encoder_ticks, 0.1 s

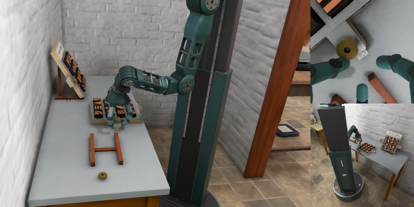R joints 30 3 107 -40 -101 -107, 320 -219 50, 0 1 -100, 40 91 0, 46, tips 0 -30 152, 28 16 153, -28 16 153. Torso joints 733. Base. Camera 1215 411 637, -81 -41 -41, -49 87 9
2390,2079,3261,1589,899,827,46,0,-30,152,28,16,153,-28,16,153,733,0,0,2048

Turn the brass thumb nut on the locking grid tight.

2431,2054,3292,1596,922,794,48,0,-32,153,27,16,153,-28,16,153,733,0,0,2048
